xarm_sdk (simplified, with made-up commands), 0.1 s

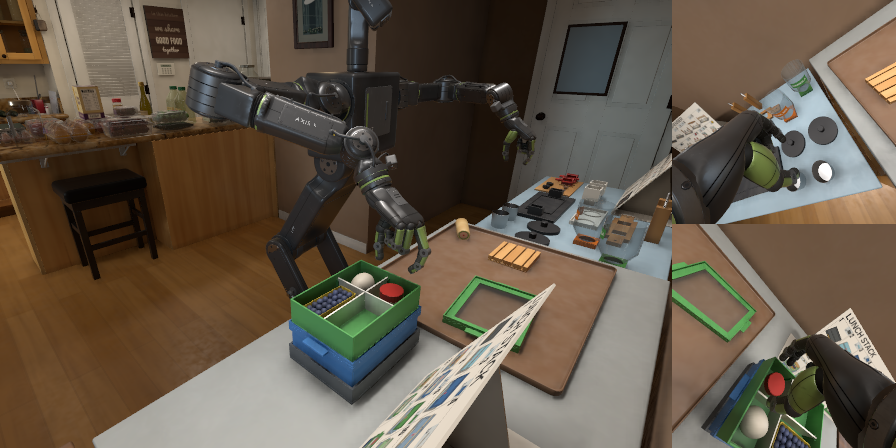R 385 -437 172, 0 -17 -99, 100 -6 1, 58, tips 15 10 125, 23 83 126, 6 83 125, -10 40 66, -22 39 59. L 448 351 217, -6 0 -100, -100 1 6, 29, tips 15 -16 124, 15 -77 125, 6 -44 74, -10 -40 66, -22 -39 60. Base. Camera 632 -1009 512, -51 76 -40, 83 56 0
right.set_servo_cartesian([385.2, -437.5, 171.7, 179.6, 9.5, 86.7])
right.set_gripper_position(512)
right.move_thumb(15.0, 10.4, 124.7)
right.move_index(23.3, 83.4, 125.8)
right.move_middle(5.9, 83.2, 125.2)
right.move_ring(-10.0, 40.4, 65.8)
right.move_little(-21.6, 39.1, 59.5)
left.set_servo_cartesian([448.3, 351.1, 216.6, 176.7, -0.3, -90.4])
left.set_gripper_position(253)
left.move_thumb(15.0, -16.4, 124.3)
left.move_index(14.7, -76.6, 125.5)
left.move_middle(6.4, -43.5, 74.1)
left.move_ring(-9.9, -40.1, 66.3)
left.move_little(-21.5, -38.9, 59.6)
base.move(0.0, 0.0, 0.0)

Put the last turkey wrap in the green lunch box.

right.set_servo_cartesian([407.8, -390.1, 167.7, 178.9, 8.9, 89.1])
right.set_gripper_position(515)
right.move_thumb(15.1, 10.1, 124.7)
right.move_index(23.3, 83.6, 125.8)
right.move_middle(5.9, 83.3, 125.2)
right.move_ring(-10.0, 40.6, 66.0)
right.move_little(-21.4, 39.2, 59.5)
left.set_servo_cartesian([448.4, 351.1, 216.5, 176.6, -0.4, -90.4])
left.set_gripper_position(255)
left.move_thumb(14.6, -15.9, 124.3)
left.move_index(14.7, -76.2, 125.5)
left.move_middle(6.4, -43.5, 74.2)
left.move_little(-21.1, -38.9, 59.1)
